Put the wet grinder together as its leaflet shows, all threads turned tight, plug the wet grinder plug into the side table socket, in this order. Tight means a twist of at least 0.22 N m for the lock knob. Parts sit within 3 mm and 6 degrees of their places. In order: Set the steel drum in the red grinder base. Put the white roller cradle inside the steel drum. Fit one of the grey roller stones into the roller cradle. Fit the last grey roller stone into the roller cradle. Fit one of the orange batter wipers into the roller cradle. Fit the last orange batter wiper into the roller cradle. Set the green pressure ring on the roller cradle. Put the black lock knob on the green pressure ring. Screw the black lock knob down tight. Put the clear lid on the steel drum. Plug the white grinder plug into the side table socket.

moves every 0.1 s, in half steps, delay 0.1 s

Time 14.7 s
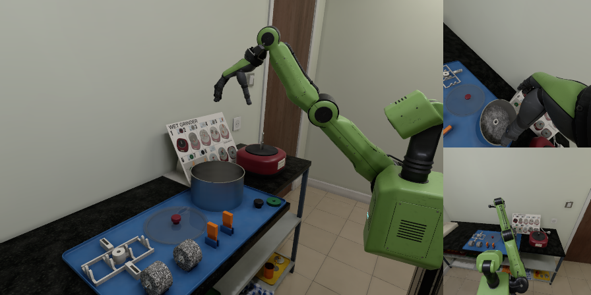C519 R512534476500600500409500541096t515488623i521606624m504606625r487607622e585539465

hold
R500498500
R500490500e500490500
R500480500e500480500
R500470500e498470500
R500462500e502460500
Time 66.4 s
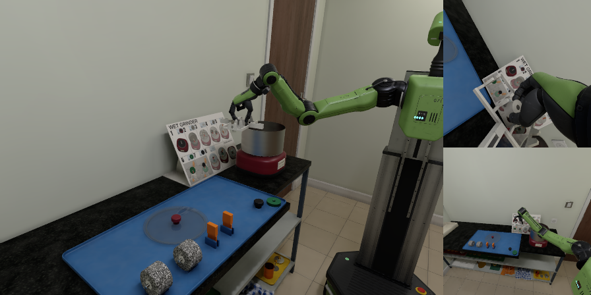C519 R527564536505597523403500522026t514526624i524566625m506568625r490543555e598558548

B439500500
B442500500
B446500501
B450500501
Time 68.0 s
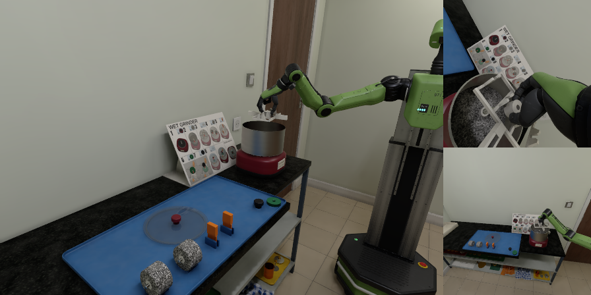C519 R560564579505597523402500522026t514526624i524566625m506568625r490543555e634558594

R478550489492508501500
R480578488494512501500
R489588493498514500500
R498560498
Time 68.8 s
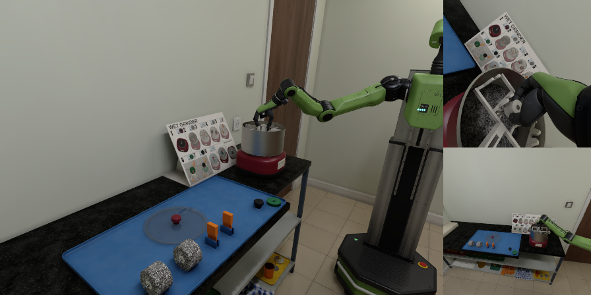C519 R557581577507598519405501531026t514526624i524566625m506568625r490543555e636564593

R500504500
R500506502500504500500
R502508502
R502510502
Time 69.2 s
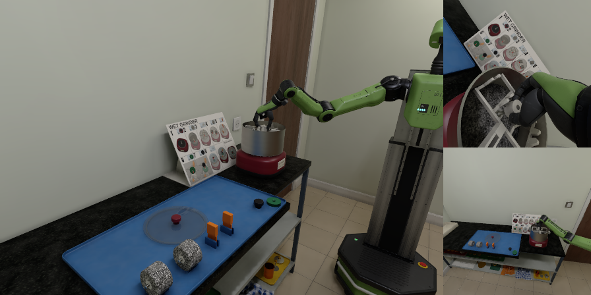C519 R557582577507598519405501532026t514526624i524566625m506568625r490543555e636564593

R500510500t502519495i499492498
R500510500500502502500
R502510498
R502510500500502500500
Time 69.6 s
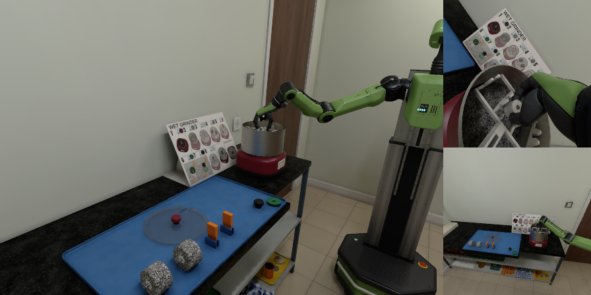C519 R557585577507598519406500533026t515526624i524566625m506568625r490543555e636565594

R500512500
R500512498
R500510498
R500510500500502500500
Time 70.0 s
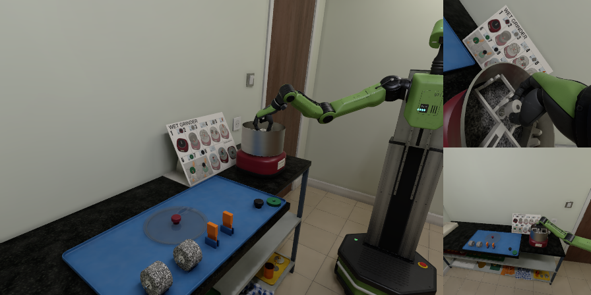C519 R557587577507598519406500534026t515526624i524566625m506568625r490543555e637566594

R502510500
R502510498
R500510498
R500512500
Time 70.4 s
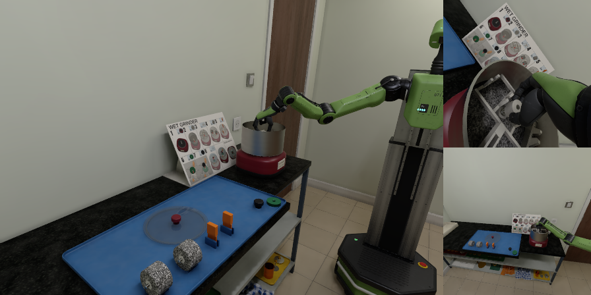C519 R557590577507598519406501535026t515526624i524566625m506568625r490543555e637567594

R502512500500502500500
R502510500
R500510498
R500510498
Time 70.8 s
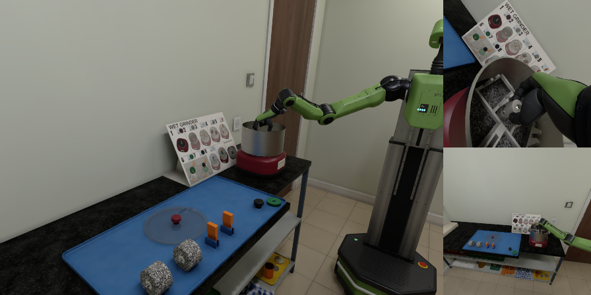C519 R557592577508598519406501535026t515526624i524566625m506568625r490543555e638568594

R502510498
R502512498
R500512500
R500510500
